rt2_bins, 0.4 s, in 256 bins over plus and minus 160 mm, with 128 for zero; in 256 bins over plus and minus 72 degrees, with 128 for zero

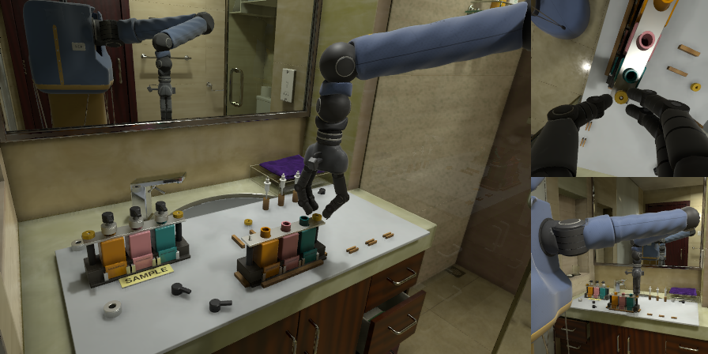R 667 -422 955, 0 0 -100, 99 16 0, 22, tips 0 -23 177, 15 21 178, -15 22 177. Base. Camera 192 242 1348, 67 -65 -37, -68 -73 6

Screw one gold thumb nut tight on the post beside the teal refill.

0 129 127 128 127 128 200 214 128 128 128 128 129 128 128 129 128 128 128 128
